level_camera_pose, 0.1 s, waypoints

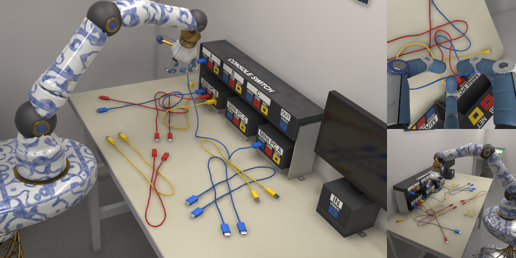R -9 727 1539, -21 88 43, 65 -20 73, 19, tips 0 -17 132, 15 8 133, -15 9 133. Base. Camera 909, 4 53 84, 100 -7 0
R498682635479588543565480573019t500500500i500500500m500500500 B500500500

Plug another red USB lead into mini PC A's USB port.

R497683632471589536548481586019t500500501i500501500m499500500 B500500499
